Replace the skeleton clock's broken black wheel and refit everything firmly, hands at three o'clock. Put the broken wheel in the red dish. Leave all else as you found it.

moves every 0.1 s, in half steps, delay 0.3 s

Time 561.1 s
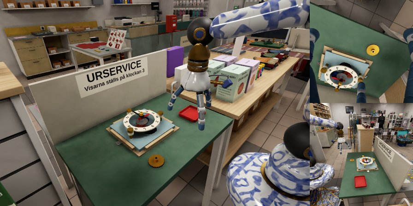C529 R531578374500600500420500440142t500418647i571541647m429541647e607505350

hold
R500494500
R500482500e500482500
R500464500e500464500
R500452500e500456500
R500448500e502458500
R500452500e500458500
R500458500e500458500
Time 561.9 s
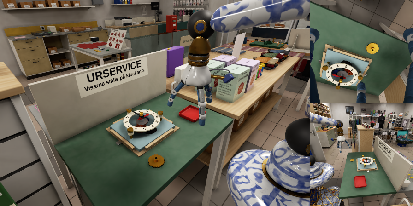C529 R531572374500600500420500440142t500418647i571541647m429541647e607501350

R500462500e500458500
R500466500e500458500
R502478500e498466500
hold
hold
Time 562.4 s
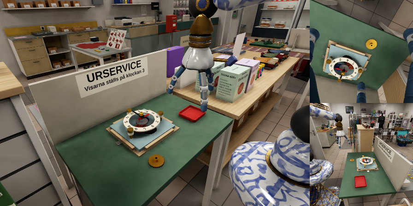C529 R531560374500600500420500440142t500418647i571541647m429541647e607490350

hold
hold
hold
B503500503
B511501511
R498500502 B523502522
